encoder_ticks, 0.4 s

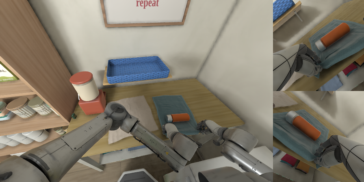R joints -41 58 0 132 19 -42 40, 341 -491 38, 7 -3 -100, 100 -4 7, 0, tips 18 49 134, 26 65 135, 6 62 135, -11 59 132. L joints 68 -12 -103 98 27 -103 129, 351 -262 39, 7 -2 -100, -100 5 -7, 0, tips 19 -54 132, 24 -71 135, 6 -67 134, -11 -67 132. Torso joints 830. Base. Camera 133 -15 673, 72 -9 -69, -13 -99 0
1583,2705,2046,3545,2260,1568,2499,0,18,49,134,26,65,135,6,62,135,-11,59,132,2819,1908,873,3168,2353,872,3511,0,19,-54,132,24,-71,135,6,-67,134,-11,-67,132,830,0,0,2048

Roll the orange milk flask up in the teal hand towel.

1601,2725,2089,3582,2262,1538,2521,0,23,85,113,23,46,127,6,49,129,-11,59,132,2863,1929,921,3198,2348,837,3484,0,23,-83,114,23,-53,129,6,-57,131,-11,-66,132,830,0,0,2048
